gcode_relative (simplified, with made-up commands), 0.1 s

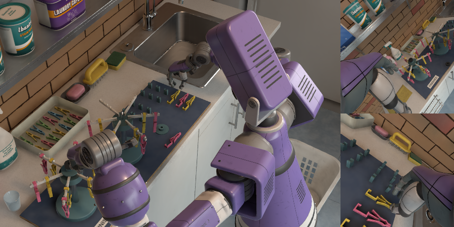R 512 -432 67, 0 0 -100, 100 -3 0, 20, tips 15 30 124, 23 64 125, 6 64 125, -10 40 66. L 329 399 449, 0 0 -100, -92 39 0, 90, tips 15 6 124, 23 -99 125, 6 -99 125, -10 -40 66. Base. Camera -263 1072 1477, 35 -65 -68, -88 -48 1

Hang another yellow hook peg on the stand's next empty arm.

T2 G91 G1 X0.0 Y0.0 Z0.0 A0.0 B0.0 C0.0 S90.2
